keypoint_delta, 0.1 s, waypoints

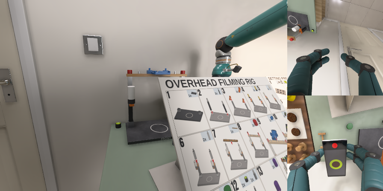R 376 91 513, -1 100 -5, -98 -2 -21, 54, tips 0 -36 145, 12 35 147, -12 35 147. L -336 -264 237, -15 91 39, -93 0 -36, 28, tips 0 23 145, 12 -22 147, -12 -22 147. Base. Head -46 11. Camera 268, 0 18 98, 100 0 0

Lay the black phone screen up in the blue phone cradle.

R452426495490498509521502514t500515497i500486498m500490498 L501500500503499501495500498t500500500i500500500m500500500 B501501500 E501500
